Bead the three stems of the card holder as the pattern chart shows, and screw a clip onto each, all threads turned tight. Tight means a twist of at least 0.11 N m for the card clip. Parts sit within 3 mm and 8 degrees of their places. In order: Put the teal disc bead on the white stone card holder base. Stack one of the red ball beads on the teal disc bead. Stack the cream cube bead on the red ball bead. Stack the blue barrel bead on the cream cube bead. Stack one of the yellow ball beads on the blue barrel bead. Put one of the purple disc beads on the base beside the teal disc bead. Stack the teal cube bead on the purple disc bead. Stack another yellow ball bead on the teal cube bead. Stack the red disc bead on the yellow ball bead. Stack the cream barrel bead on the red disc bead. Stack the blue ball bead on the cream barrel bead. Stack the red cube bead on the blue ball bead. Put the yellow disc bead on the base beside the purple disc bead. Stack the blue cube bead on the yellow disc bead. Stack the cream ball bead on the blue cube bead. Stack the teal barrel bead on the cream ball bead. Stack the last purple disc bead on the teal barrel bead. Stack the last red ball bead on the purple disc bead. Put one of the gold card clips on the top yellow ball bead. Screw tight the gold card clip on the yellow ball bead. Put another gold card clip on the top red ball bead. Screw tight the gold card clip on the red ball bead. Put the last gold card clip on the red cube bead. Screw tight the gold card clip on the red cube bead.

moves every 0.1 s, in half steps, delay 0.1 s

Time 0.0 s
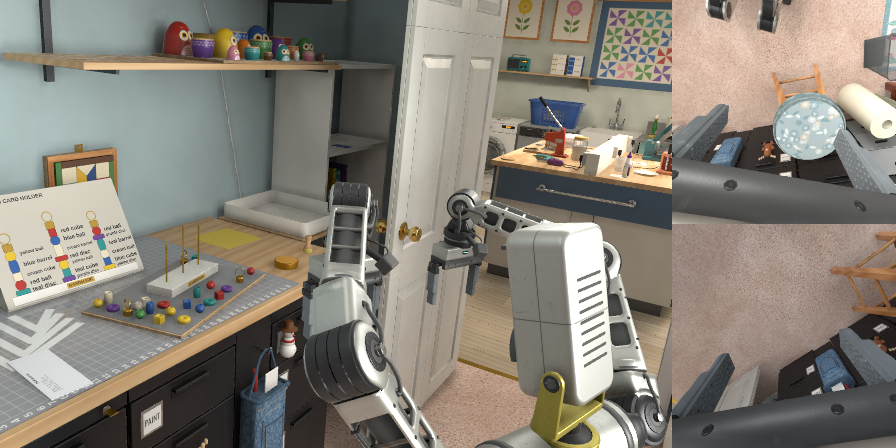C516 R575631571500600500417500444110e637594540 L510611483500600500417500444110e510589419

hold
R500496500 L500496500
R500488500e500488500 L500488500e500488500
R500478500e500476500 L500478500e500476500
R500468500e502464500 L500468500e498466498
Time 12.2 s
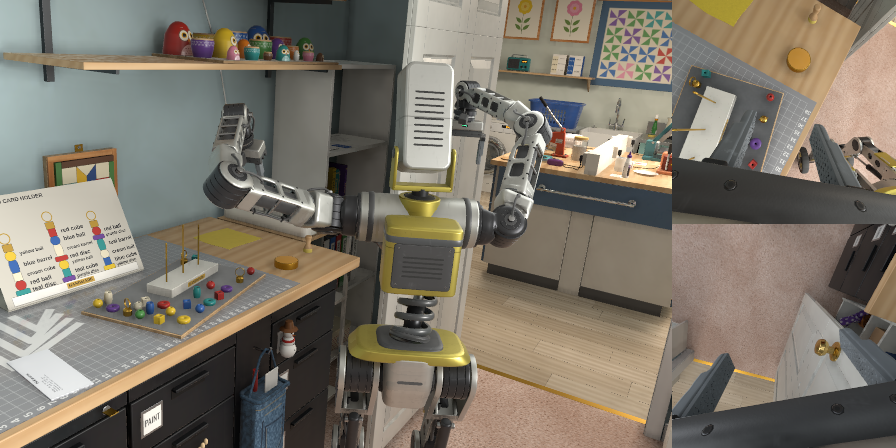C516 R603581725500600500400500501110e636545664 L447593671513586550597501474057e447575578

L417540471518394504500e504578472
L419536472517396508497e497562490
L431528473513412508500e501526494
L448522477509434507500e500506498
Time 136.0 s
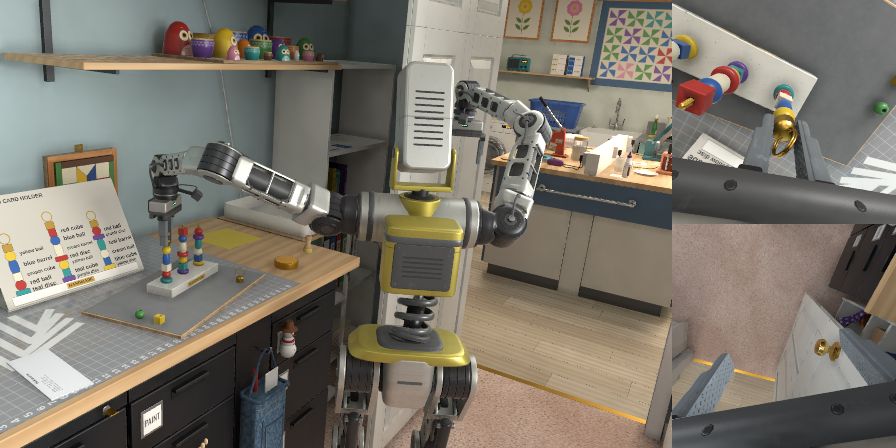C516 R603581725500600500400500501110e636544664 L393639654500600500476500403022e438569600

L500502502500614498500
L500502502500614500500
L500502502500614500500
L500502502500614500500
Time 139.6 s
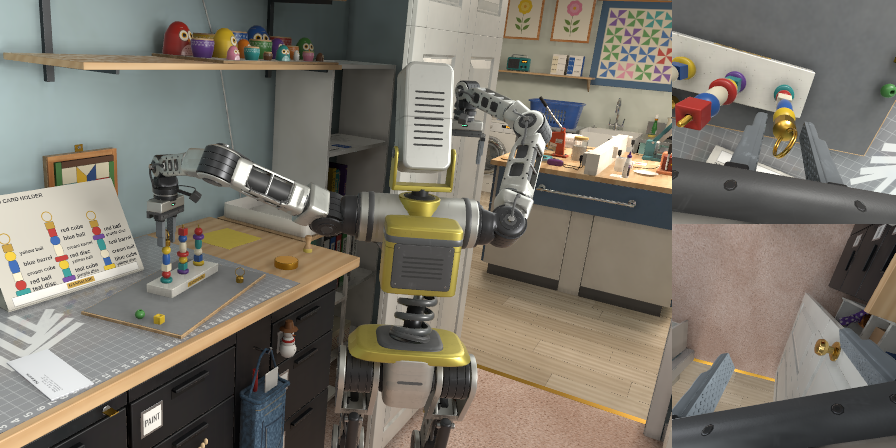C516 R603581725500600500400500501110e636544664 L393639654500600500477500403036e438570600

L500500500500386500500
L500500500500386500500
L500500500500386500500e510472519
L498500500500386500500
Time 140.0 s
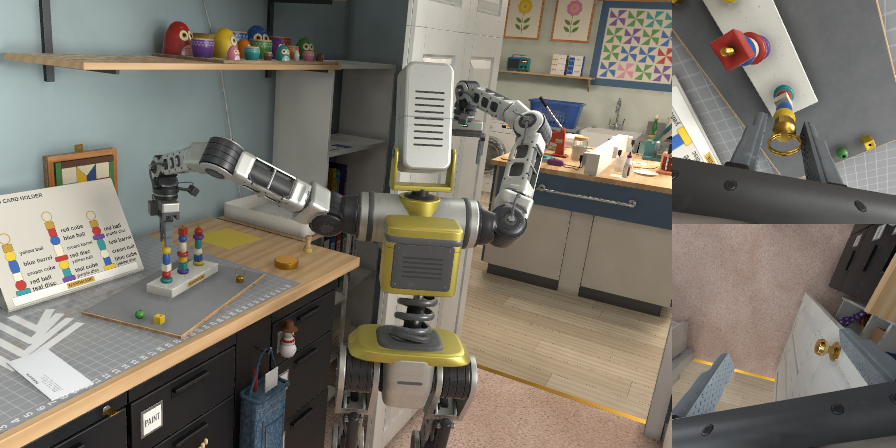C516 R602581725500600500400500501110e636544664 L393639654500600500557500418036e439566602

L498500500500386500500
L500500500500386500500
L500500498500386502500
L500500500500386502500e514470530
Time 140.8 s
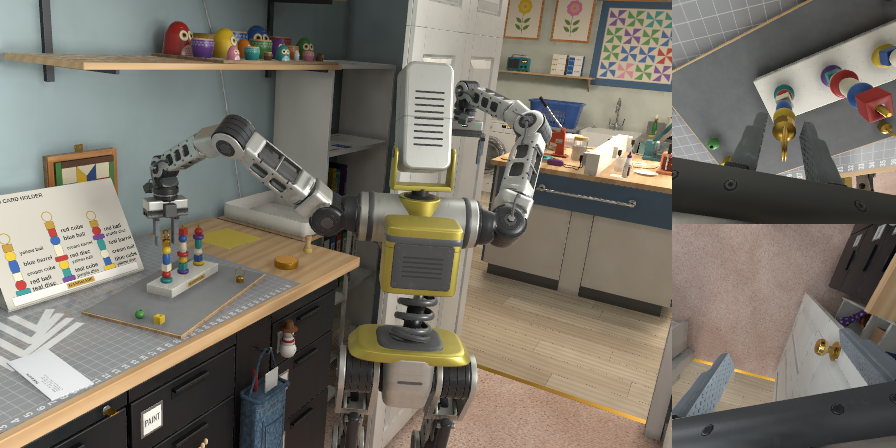C516 R602581725500600500400500501110e636544664 L392639654500600500579500561036e444555613

hold
L500500500500500500482
hold
hold
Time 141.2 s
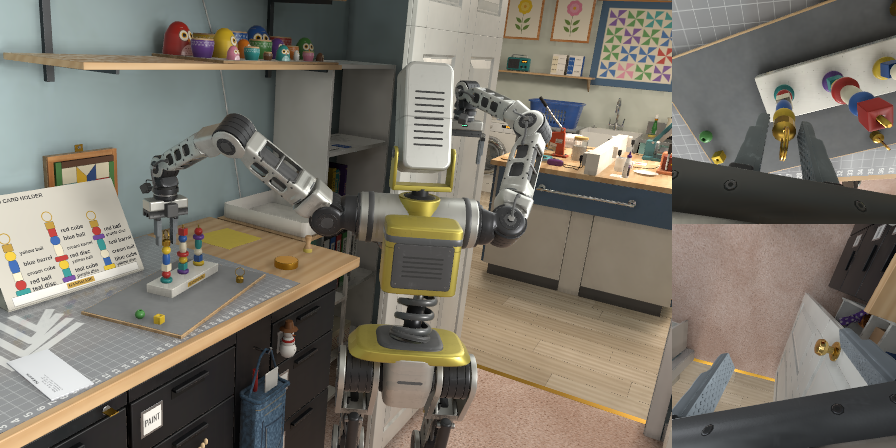C516 R602581725500600500400500501110e636544664 L393639654500600500576500565022e444554614

hold
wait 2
L500500500500548500500
L500500500500594500500
L500500500500612500500e489522472
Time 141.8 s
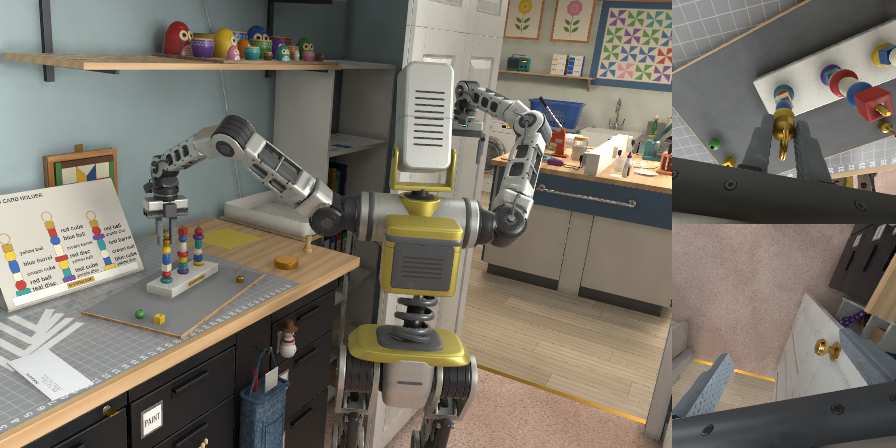C516 R602581725500600500400500501110e636544664 L393639654500600500589500546022e444555613

L500500500500612498500
L500500500500614498500
L500500500500614500500
L500500500500614500500
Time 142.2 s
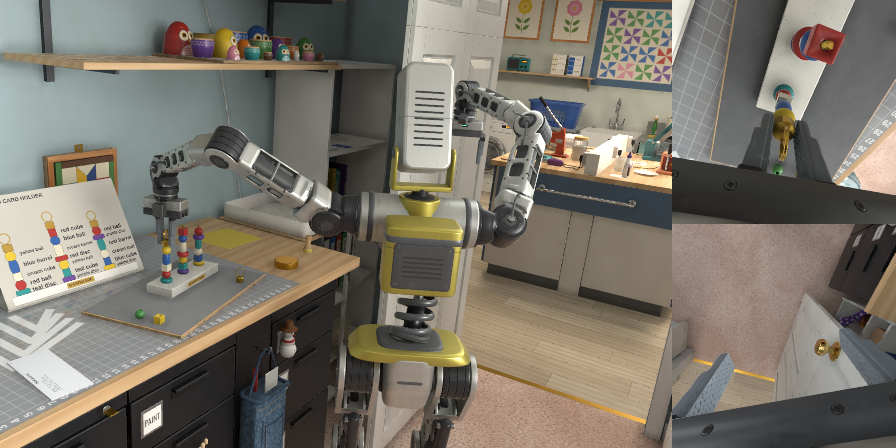C516 R603581725500600500400500501110e636544664 L393639654500600499597500475022e441560607

L498500500500614498500e492522483
L498500500500614498500
L498500500500614500500
L498500500500614500500
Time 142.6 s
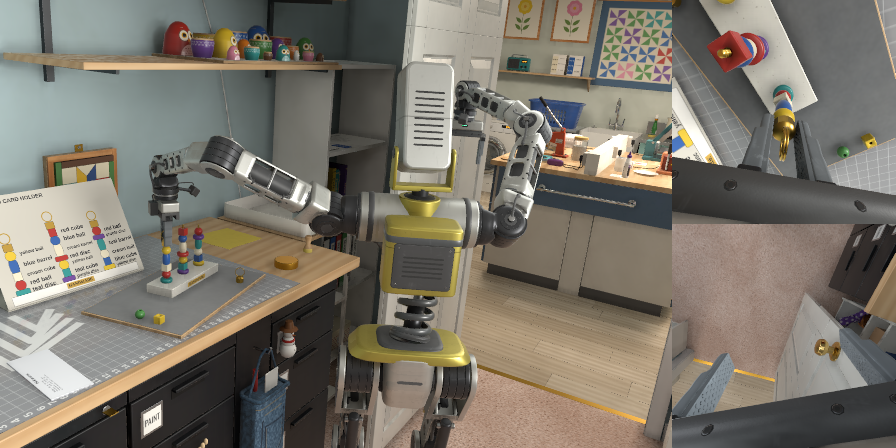C516 R603581725500600500400500501110e636544664 L393639654500600499537499407022e439565603

L498500500500614500500
L498500502500614500500
L498500502500614498500
L498500502500614498500
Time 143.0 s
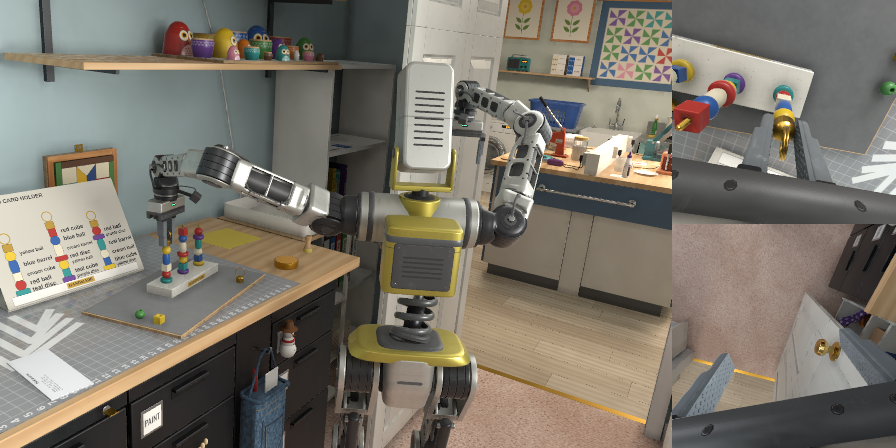C516 R603581725500600500400500501110e636544664 L393639654500600499465499406022e438571600

L498500502502614500500
L498500502502614500500
L500500502502614500500e497510496
L500500502502614498500
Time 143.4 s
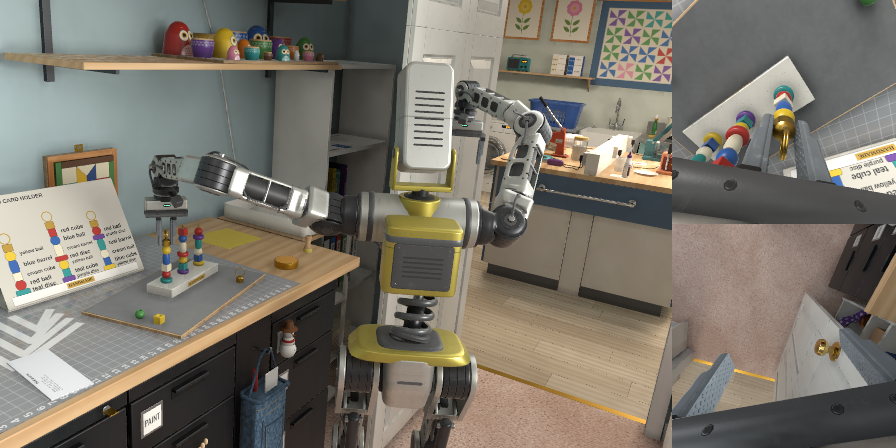C516 R603581725500600500400500501110e636544664 L393639654500600499404500473022e436575598

L500500502500614498500
L500500502500614500500
L500500502502614500500
L500500502502614498500
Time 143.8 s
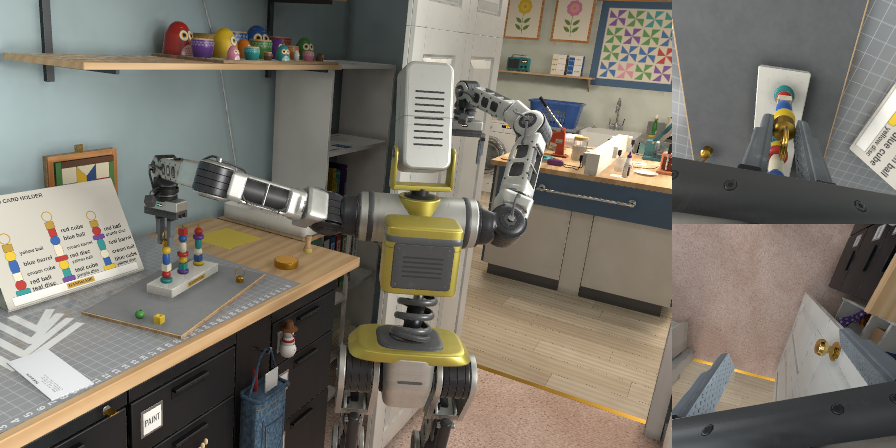C516 R602581725500600500400500501110e636544664 L392639654500600499415500553022e436578597

L500500502500614498500
L502500502500614500500
L502500502500614500500
L502500502500614500500
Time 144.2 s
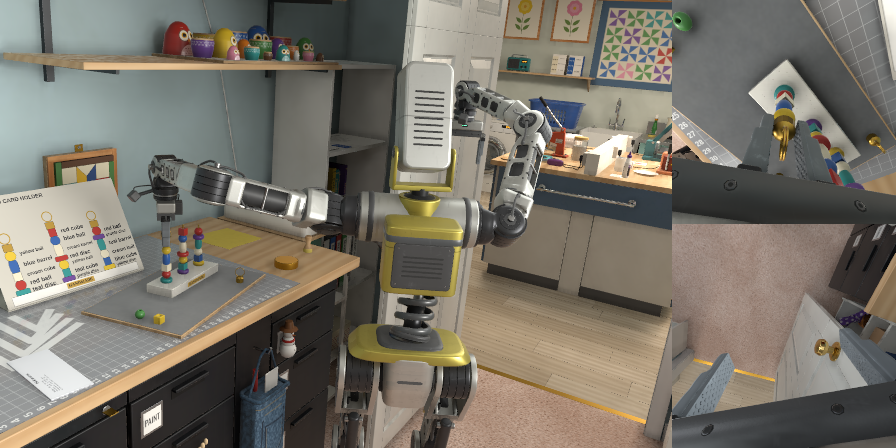C516 R602581725500600500400500501110e636544664 L392639654500600500482500598022e435581596

L502500502500606500513
L502500500500568498500
L500500500500526500500
L498500500500504500500
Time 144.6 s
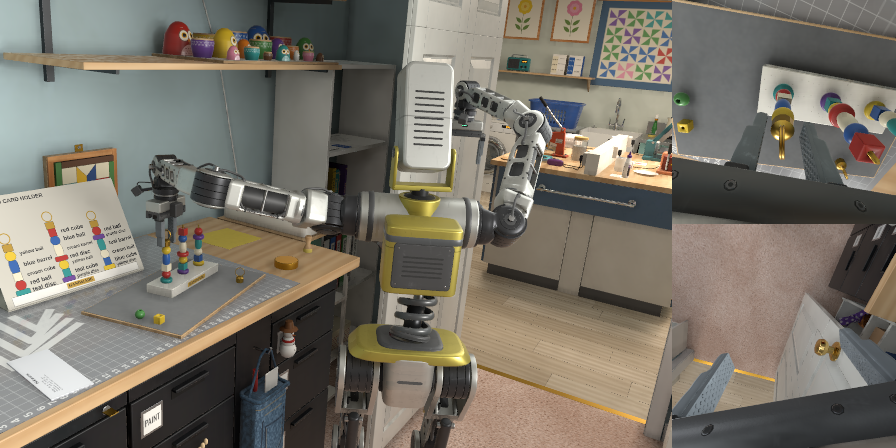C516 R603581725500600500400500501110e636544664 L393639654500600500542500591035e435583596

L500500498500492500500
L500500498500454500500
L500500500500412500500
L500500500500390500500
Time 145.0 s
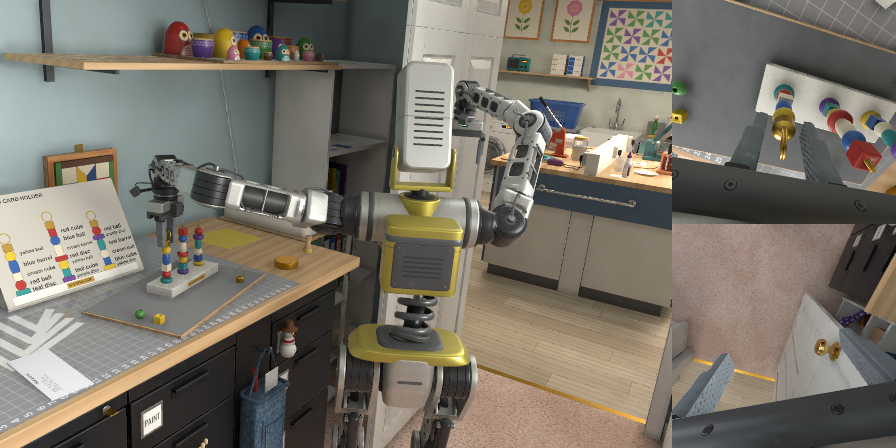C516 R602581725500600500400500501110e636544664 L393639654500600500521500598035e435582596

L500500500500386500500
L500500500500386500500
L500500500500386500500
L500500500500386500500
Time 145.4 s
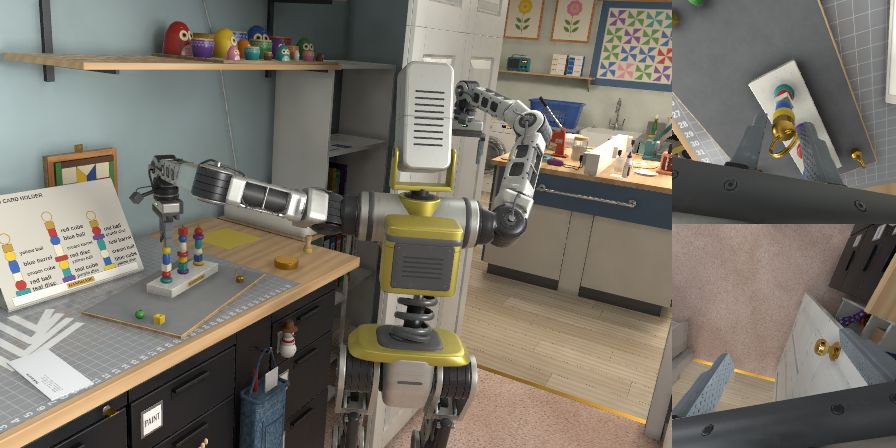C516 R602581725500600500400500501110e636544664 L393639654500600500442500582035e435580596

L500500500500386500500
L500500500500386500500
L500500500498386500500
L500500500498386500500
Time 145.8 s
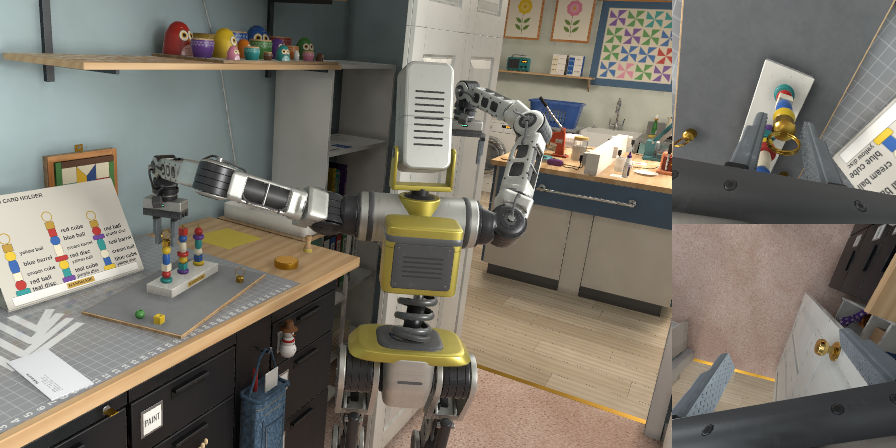C516 R602581725500600500400500501110e636544664 L393639654500600500401500512035e436577597

L500500500500386500500e505478509
L500498500500386502500
L500500500500386500500
L500500500500386500500
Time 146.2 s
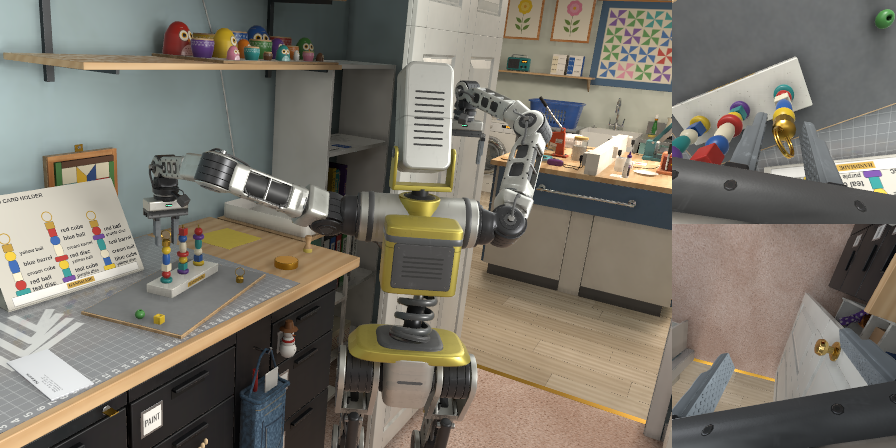C516 R602581725500600500400500501110e636544664 L393639654500600499424500434035e437573599

L500500500500386500500
L500500500500386500500
L500500500500386500500
L500500500500386502500e508474515
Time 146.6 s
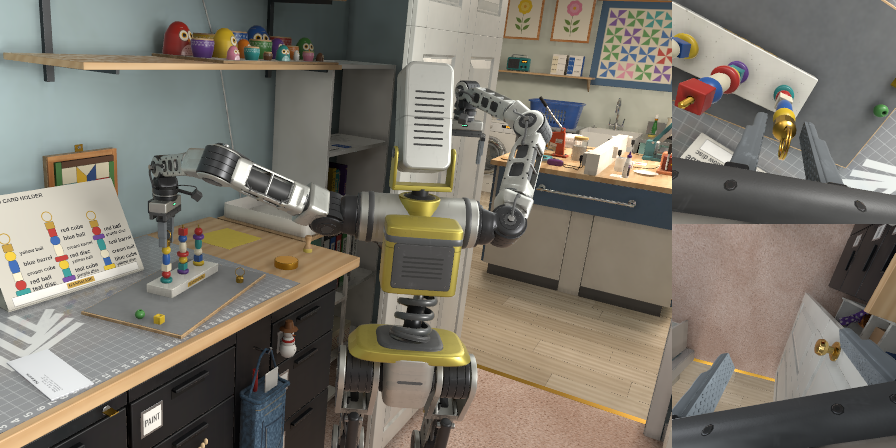C516 R602581725500600500400500501110e636544664 L393639654500600500498500400035e438570600

L500500500500386502500
L500500500500386500500
L500500500500386500500
L500498500500386500500
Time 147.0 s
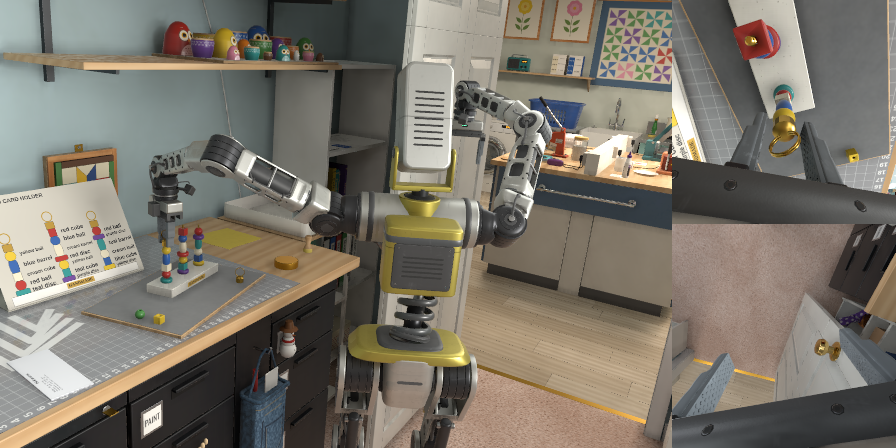C516 R603581725500600500400500501110e636544664 L393639654500600499573499431035e439565603

L500498500500386500500e513470524
L500500500500386502500
L500500500500386502500
L500500500500386500500
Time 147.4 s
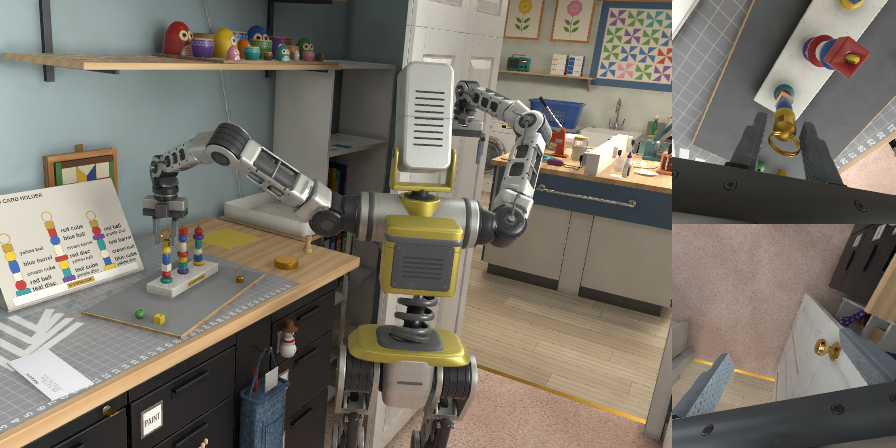C516 R602581725500600500400500501110e636544664 L393639654500600499600500508035e442559608

L500500500500394500500
L500500500500432500500
hold
hold
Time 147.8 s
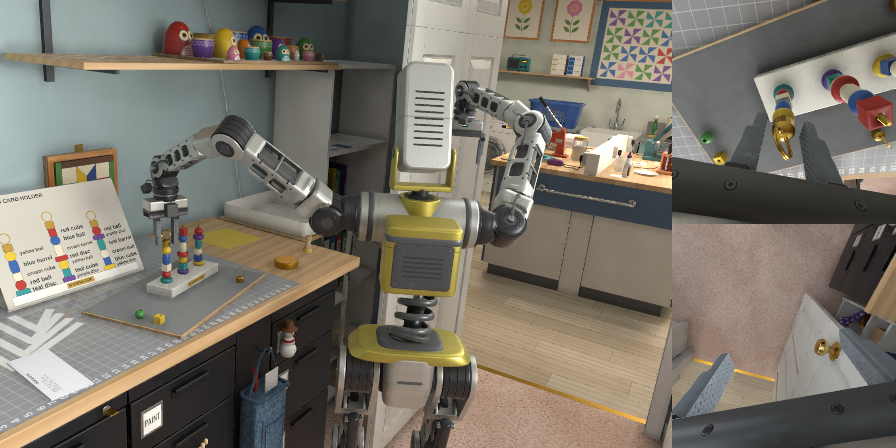C516 R602581725500600500400500501110e636544664 L393639654500600499577500564035e444555613

L500500500500500500483
hold
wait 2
L500500500500502500495
hold
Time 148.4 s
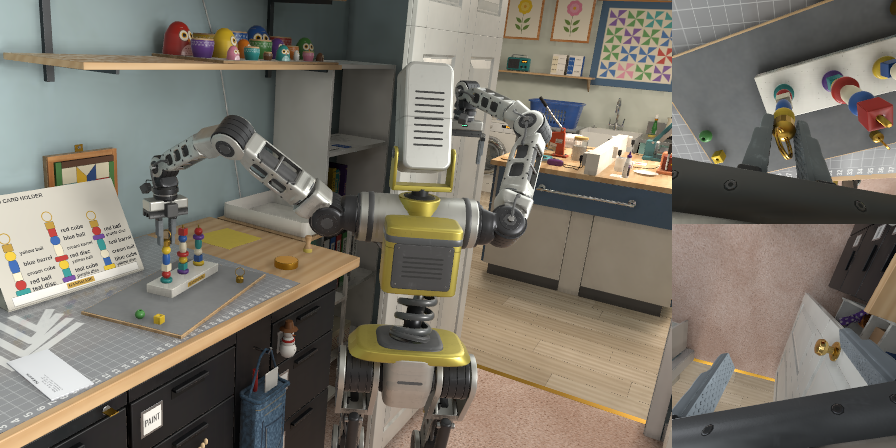C516 R602581725500600500400500501110e636544664 L393639654500600500576500565023e444555613

hold
L500500500500546500500
L500502500500592500500e491516477
L500502500500612500500
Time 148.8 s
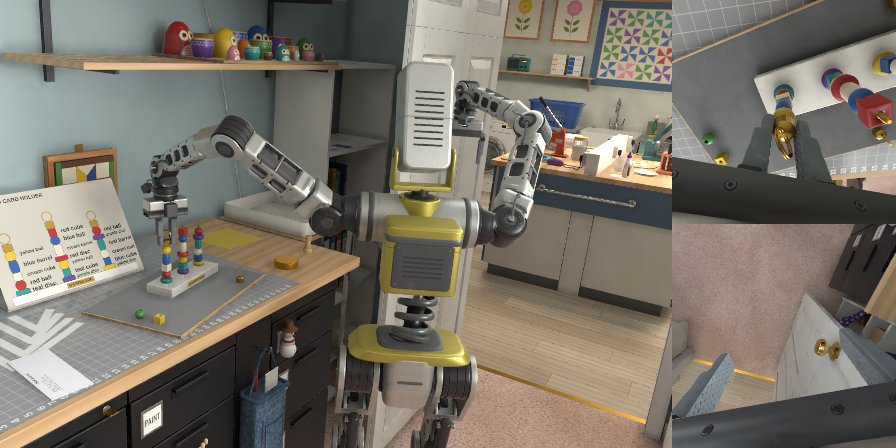C516 R602581725500600500400500501110e636544664 L393639654500600499579500562022e443556612

L500502500500614500500
L500502500500614498500
L500502500500614498500
L500502500502614498500e492522481
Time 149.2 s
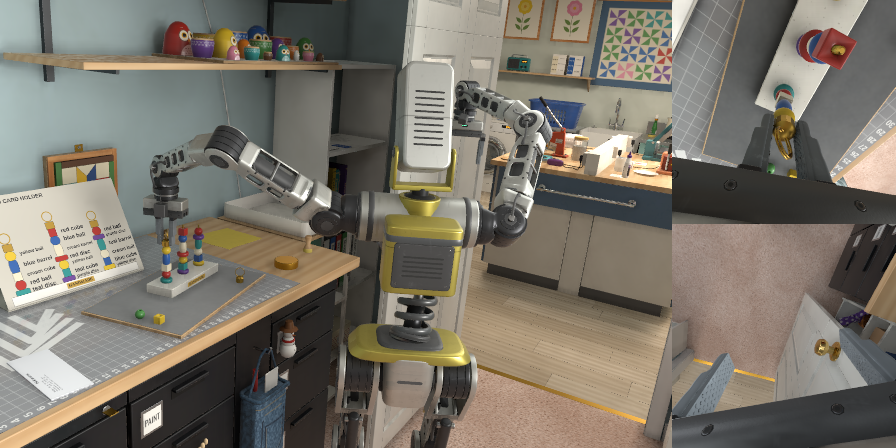C516 R603581725500600500400500501110e636544664 L393639654500600499597500475022e441561606

L500502500502614498500
L500502500500614500500
L498502500500614500500
L498502500500614500500
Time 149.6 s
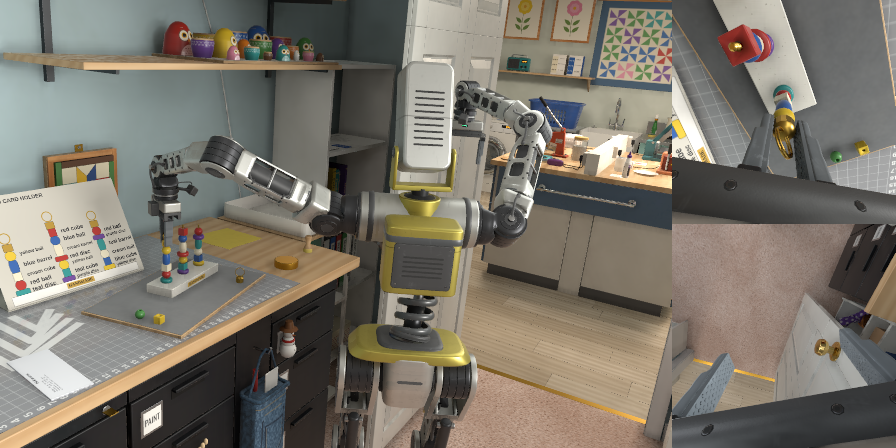C516 R603581725500600500400500501110e636544664 L393639654500600500546500411022e439566602

L498502500500614500500
L498502502500614500500
L500502502500614500500
L500502502500614500500
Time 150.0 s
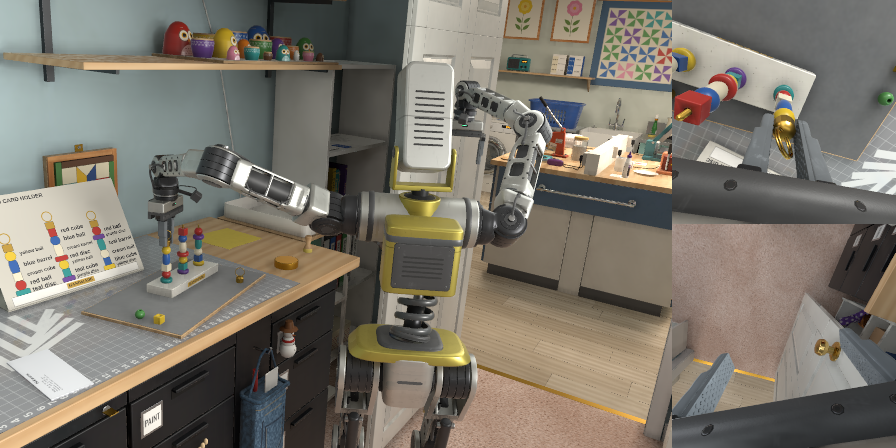C516 R603581725500600500400500501110e636544664 L393639654500600500465500406022e437571599

L500502502500614498500
L500502502500614498500
L500502502500614500500
L500502502502614500500
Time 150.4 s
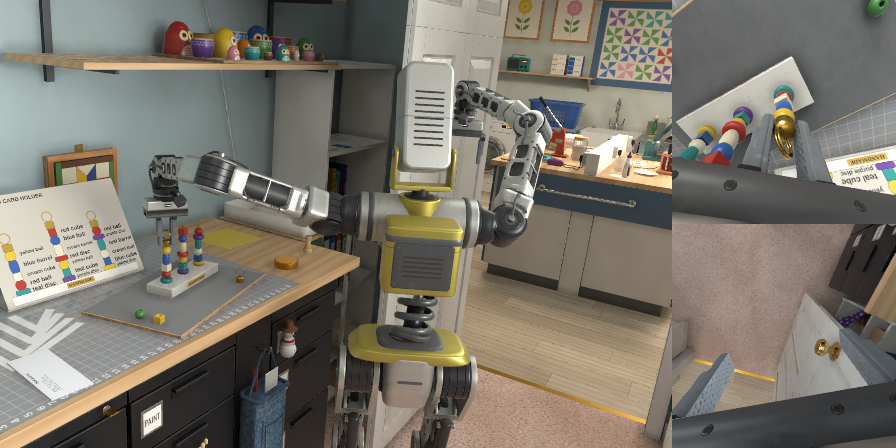C516 R603581725500600500400500501110e636544664 L393639654500600499407500463022e436575598

L500502502500614498500
L500502502500614498500
L500502502500614500500
L500502502502614500500
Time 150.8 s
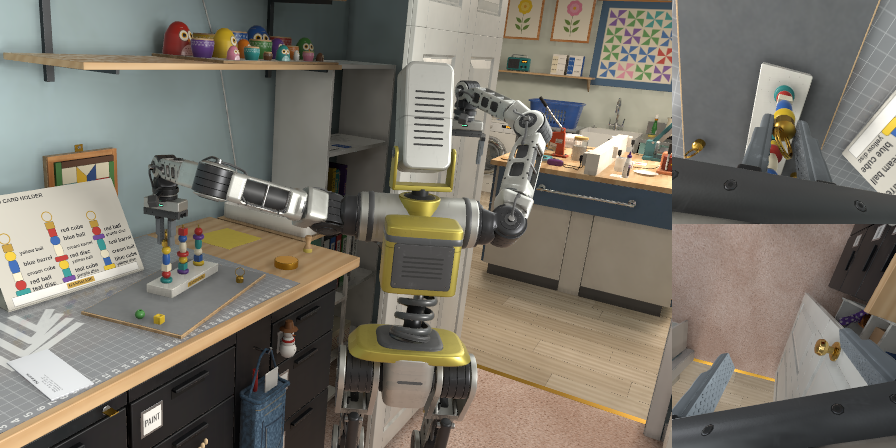C516 R602581725500600500400500501110e636544664 L393639654500600499410500544022e435579597

L500502502500614498500
L500502502500614498500
L500502502500614500500
L500502502502614500500
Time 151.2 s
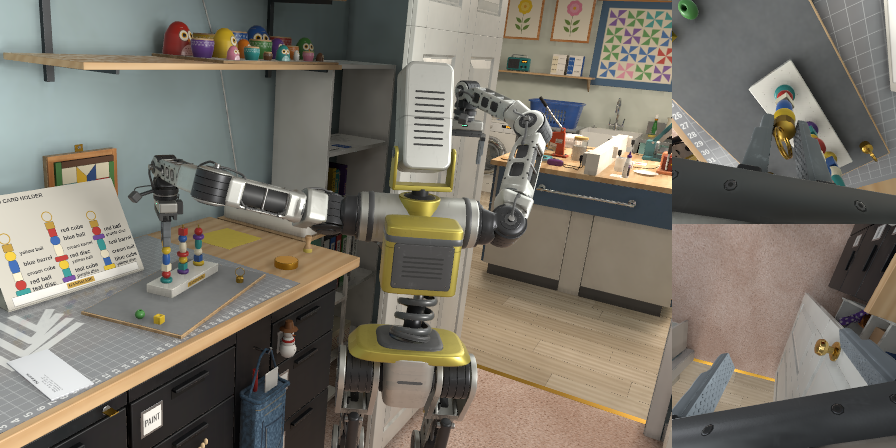C516 R602580725500600500400500501110e636544664 L392639654500600499472501596022e435581596

L502502502502608498513
L502500500500568498500
L498500500500526500500
hold
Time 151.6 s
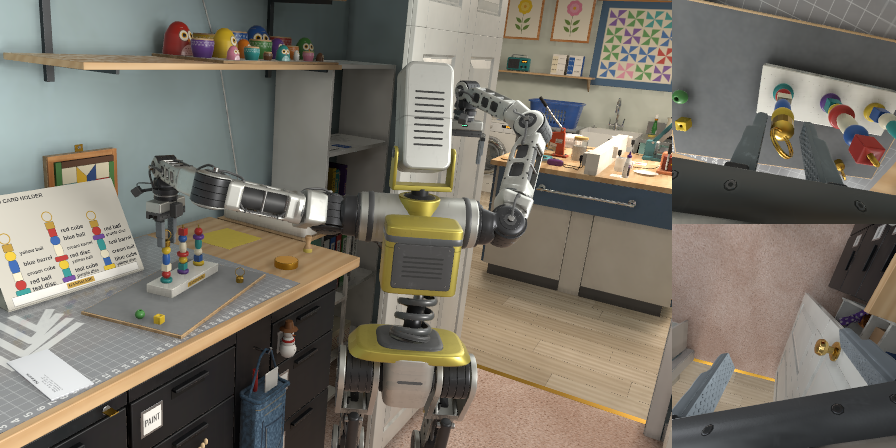C516 R602581725500600500400500501110e636544664 L393639655501600500538500592035e434583596

L500500500500492500500
L500500500500454500500
L500500500500416500500
L500500498500396502500
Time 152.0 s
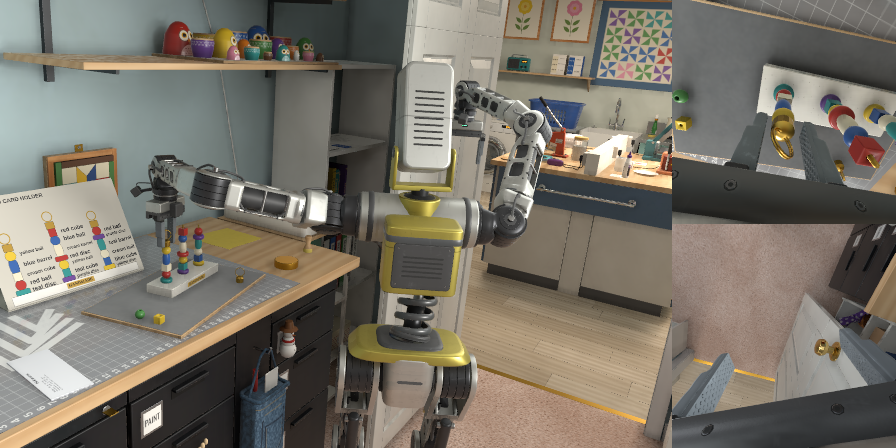C516 R602581725500600500400500501110e636544664 L393639654500600500531500595035e434583596

L500500498500394502500
L500500500500394500500
L500500500500392500500
L500500500500392500500
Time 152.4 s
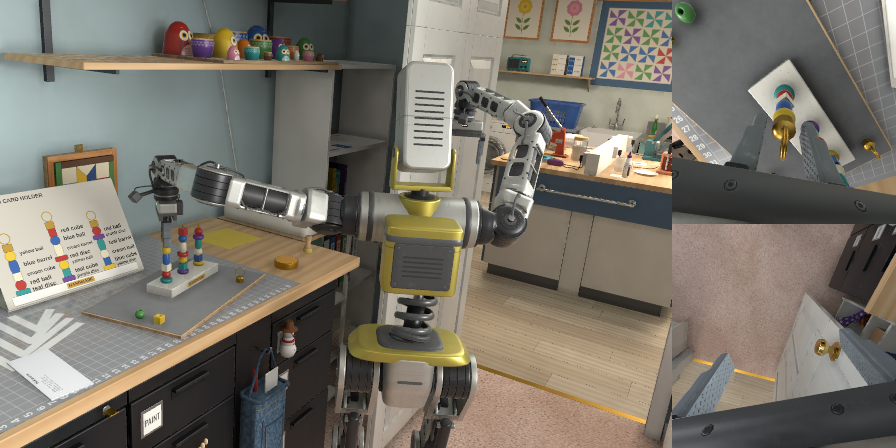C516 R602581725500600500400500501110e636544664 L393639654500600500456500590035e435581596

L500500500500392500500
L500500500500394500500e503480508
L500500500500394500500
L500498500500392500500
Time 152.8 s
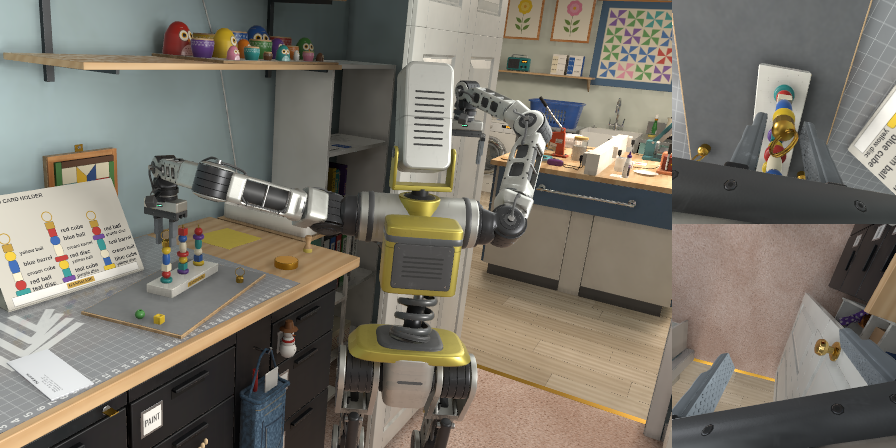C516 R602581725500600500400500501110e636544664 L392639654500600500405500532035e436578597

L500498500500392500500
L500500500500392500500
L500500500500394500500
L500500500500394500500
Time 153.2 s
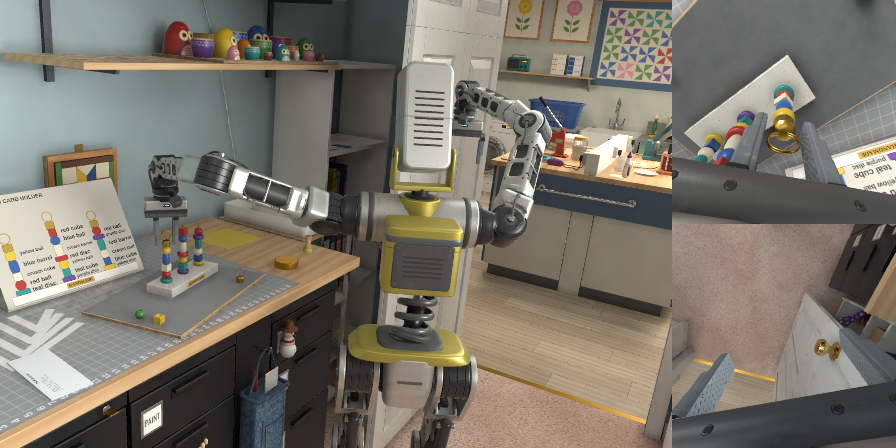C516 R602581725500600500400500501110e636544664 L392639654500600500406500465035e436574598

L500500500500392500500
L500500500500392500500
L500500500500394500500
L500500500500394500500
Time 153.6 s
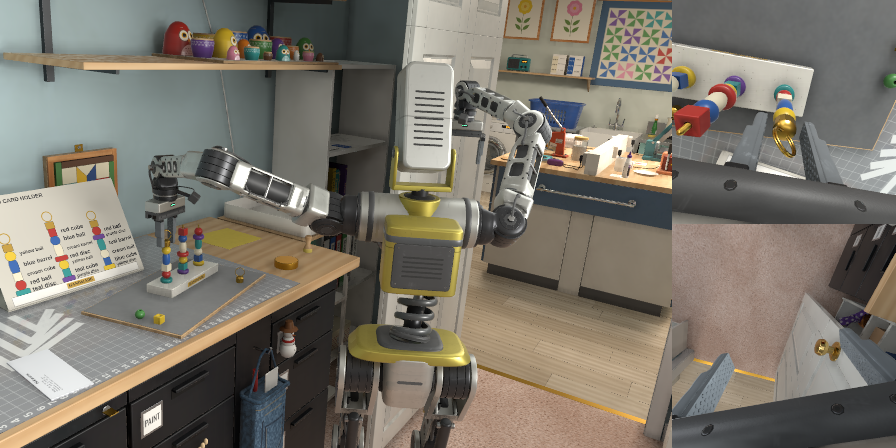C516 R602581725500600500400500501110e636544664 L392639654500600500459500409035e437571599

L500500500500392500500
L500500500500392500500e508474515
L500500500500392500500
L500500500500394500500
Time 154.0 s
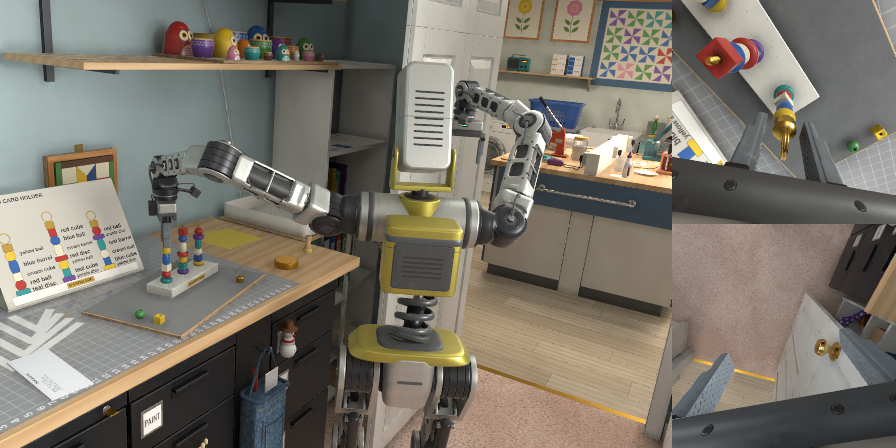C516 R602581725500600500400500501110e636544664 L393639654500600500544500410035e439567602

L500500500500400500500
L500500500500436500500
hold
L500500500
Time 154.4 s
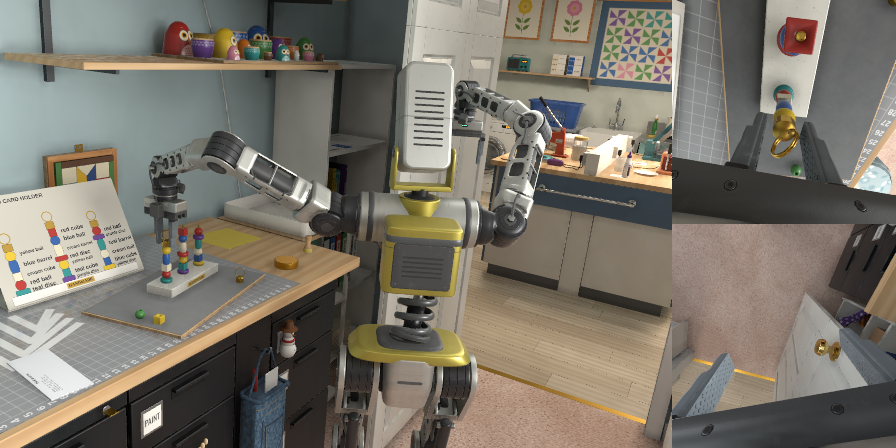C516 R602581725500600500400500501110e636544664 L393639654500600500590500457035e440563605

L500500500500500500483
hold
hold
hold
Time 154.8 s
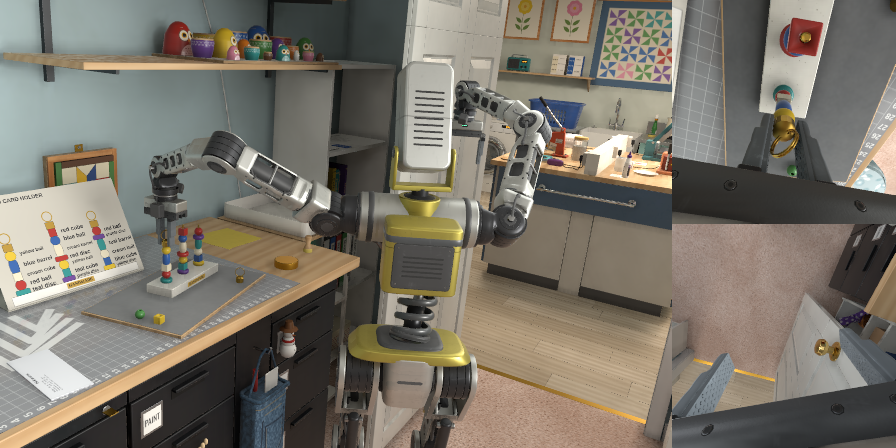C516 R602581725500600500400500501110e636544664 L393639654500600500591500458023e440563605

hold
L500500500500500500495
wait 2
L500500500500546500500
L500500500500592500500
L500500500500612500500
L500500500500612500500e493518489
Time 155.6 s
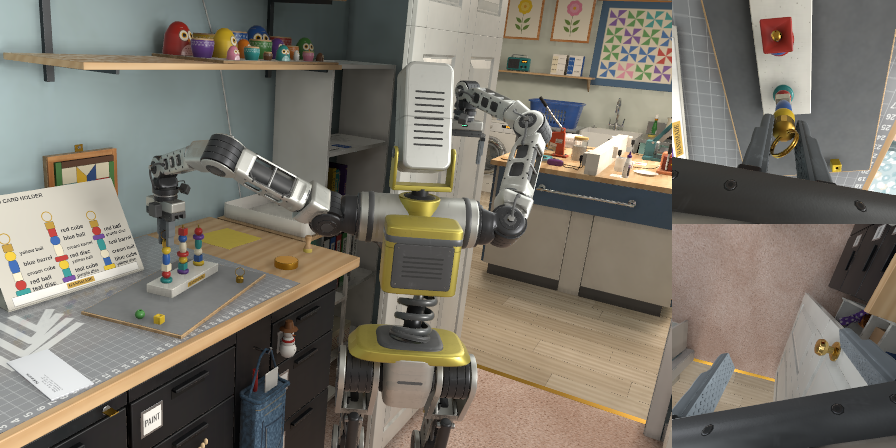C516 R602581725500600500400500501110e636544664 L393639654500600500579500439022e439565603

L500500500500612500500
L500500500500612500500
L500500500500612500500
L500500502500612500500
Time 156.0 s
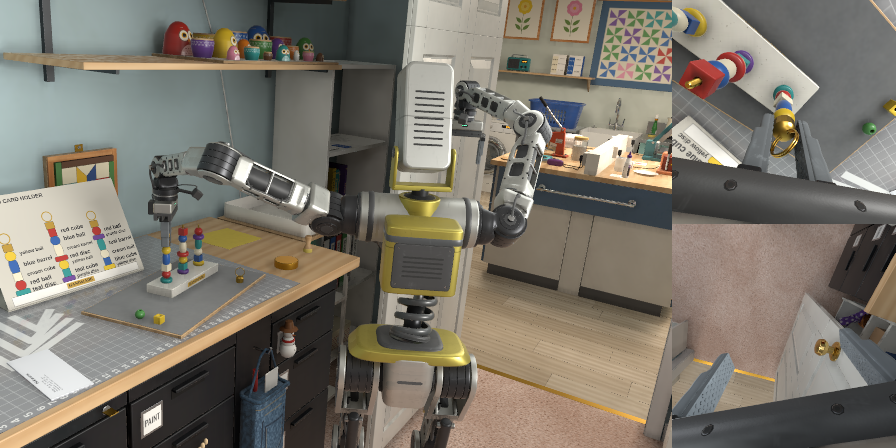C516 R602581725500600500400500501110e636544664 L393639654500600500499500400022e438569600

L500500502500612500500
L500500502500612498500
L500500502500612498500
L500500502500612500500
